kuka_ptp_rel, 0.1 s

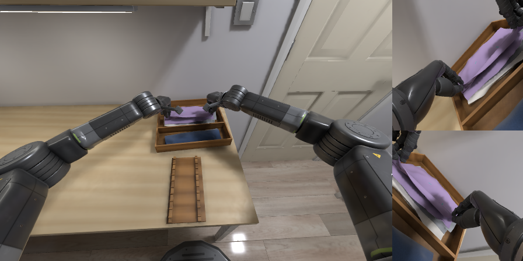R joints 92 31 -86 78 49 -45 40, 716 -112 70, 28 2 -96, 90 35 27, 0, tips 15 38 125, 21 49 125, 3 48 126, -12 46 122, -28 49 109. L joints 83 28 -74 83 34 -60 48, 699 105 67, 28 3 -96, -94 20 -27, 0, tips 15 -38 126, 23 -51 126, 4 -51 126, -12 -47 122, -28 -49 109. Torso joints 176. Base. Head -3 36. Camera 169 -5 497, 69 -4 -72, -5 -100 1

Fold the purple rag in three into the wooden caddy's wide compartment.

R: PTP_REL {A1 -0.19, A2 0.13, A3 0.03, A4 0.34, A5 -0.27, A6 -0.11, A7 0.32}
L: PTP_REL {A1 -0.17, A2 0.11, A3 0.00, A4 0.39, A5 -0.14, A6 -0.21, A7 0.25}
